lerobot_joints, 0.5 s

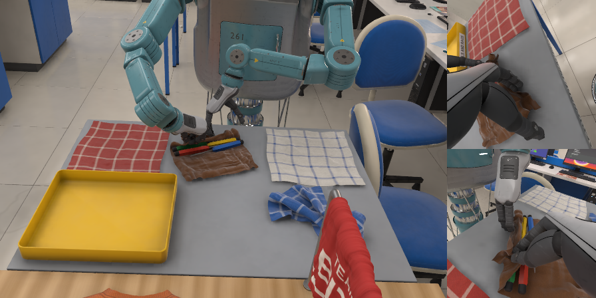R joints 74 16 -68 46 104 -102 -67, 469 -131 42, -49 -17 -86, -29 96 -3, 0, tips 13 38 125, 18 49 125, 4 48 126. L joints 76 9 -90 108 50 -84 37, 371 -38 34, -6 36 -93, -51 79 34, 86, tips 15 4 124, 21 -97 125, 4 -98 126. Torso joints 270. Base. Camera 1446 62 685, -82 -8 -56, -13 99 5
{"right_j1.pos": 73.8, "right_j2.pos": 15.9, "right_j3.pos": -68.2, "right_j4.pos": 46.2, "right_j5.pos": 104.4, "right_j6.pos": -102.2, "right_j7.pos": -66.6, "right_grip.pos": 0, "right_thumb_x.pos": 13.3, "right_thumb_y.pos": 37.6, "right_thumb_z.pos": 125.3, "right_index_x.pos": 18.5, "right_index_y.pos": 49.3, "right_index_z.pos": 125.2, "right_middle_x.pos": 4.4, "right_middle_y.pos": 48.1, "right_middle_z.pos": 125.9, "left_j1.pos": 75.8, "left_j2.pos": 9.4, "left_j3.pos": -90.3, "left_j4.pos": 107.9, "left_j5.pos": 50.4, "left_j6.pos": -84.3, "left_j7.pos": 37.0, "left_grip.pos": 90, "left_thumb_x.pos": 14.9, "left_thumb_y.pos": 3.8, "left_thumb_z.pos": 124.5, "left_index_x.pos": 21.1, "left_index_y.pos": -97.2, "left_index_z.pos": 125.2, "left_middle_x.pos": 4.1, "left_middle_y.pos": -97.8, "left_middle_z.pos": 125.5, "t1.pos": 270.0, "forward.pos": 0.0, "left.pos": 0.0, "turn_left.pos": 0.0}

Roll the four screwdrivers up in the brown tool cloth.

{"right_j1.pos": 73.8, "right_j2.pos": 15.9, "right_j3.pos": -68.2, "right_j4.pos": 46.2, "right_j5.pos": 104.4, "right_j6.pos": -102.2, "right_j7.pos": -66.6, "right_grip.pos": 0, "right_thumb_x.pos": 16.4, "right_thumb_y.pos": 57.6, "right_thumb_z.pos": 118.4, "right_index_x.pos": 19.3, "right_index_y.pos": 36.9, "right_index_z.pos": 120.5, "right_middle_x.pos": 4.8, "right_middle_y.pos": 41.7, "right_middle_z.pos": 122.6, "left_j1.pos": 75.6, "left_j2.pos": 10.9, "left_j3.pos": -90.4, "left_j4.pos": 109.9, "left_j5.pos": 50.2, "left_j6.pos": -84.7, "left_j7.pos": 37.5, "left_grip.pos": 89, "left_thumb_x.pos": 14.9, "left_thumb_y.pos": 3.7, "left_thumb_z.pos": 124.5, "left_index_x.pos": 21.0, "left_index_y.pos": -97.5, "left_index_z.pos": 125.2, "left_middle_x.pos": 4.1, "left_middle_y.pos": -98.0, "left_middle_z.pos": 125.5, "t1.pos": 270.0, "forward.pos": -0.1, "left.pos": 0.2, "turn_left.pos": 0.0}
